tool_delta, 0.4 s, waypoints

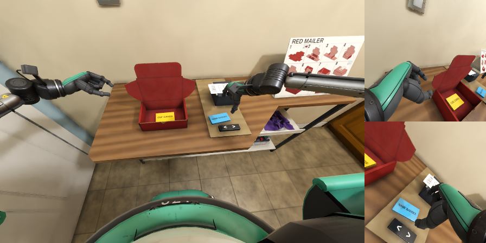R 208 392 382, 0 100 0, -25 0 97, 49, tips 15 3 124, 15 90 126, 6 43 74, -10 40 66, -21 39 60. L -302 331 401, 81 58 8, -3 17 -99, 18, tips 15 -23 125, 15 -70 126, 6 -44 75, -10 -40 66, -22 -39 59. Base. Head -6 49. Camera 1327, 1 81 58, 100 -1 0

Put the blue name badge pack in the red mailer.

R494500530500500500496t501503500i500497500m500500500r500500500l500500500 L500500500500500500499t500500500i500499500m500500500r500500501l500500500 B500500500
